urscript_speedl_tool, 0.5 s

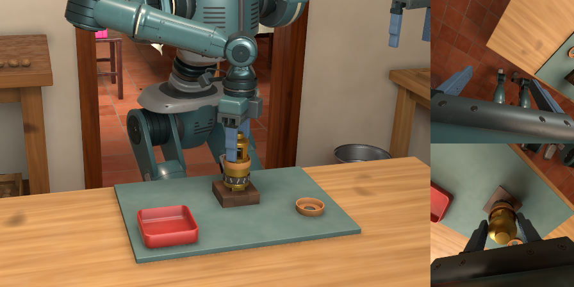R 58 484 1146, 0 100 0, 39 0 92, 55. L 452 294 1368, 0 100 0, -81 0 -59, 110. Base. Camera 605, 1 38 92, 100 -3 0

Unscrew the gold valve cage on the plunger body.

speedl(in_tool([-0.001, 0.000, 0.000, 0.00, -0.01, 2.04]), a=5) # right
rq_move(126) # right
speedl(in_tool([0.000, 0.000, 0.000, 0.00, 0.00, 0.00]), a=5) # left
rq_move(0) # left
set_base([0.000, 0.000, 0.000])
